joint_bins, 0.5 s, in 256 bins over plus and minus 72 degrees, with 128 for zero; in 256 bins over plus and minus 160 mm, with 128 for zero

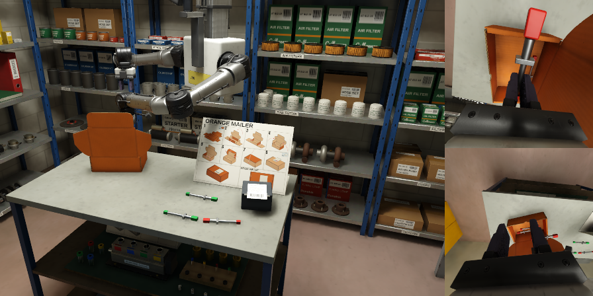R joints 70 63 -60 134 92 -105 24, 371 -274 338, 0 0 -100, -71 71 0, 40. L joints 72 6 -91 85 70 -88 37, 490 -60 159, 4 5 -100, 68 73 6, 9. Torso joints 482. Base. Camera 1208 1398 759, -62 -68 -39, -74 67 2

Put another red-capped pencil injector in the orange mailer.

128 128 128 128 128 128 128 108 117 111 125 85 121 144 110 16 128 128 128 128
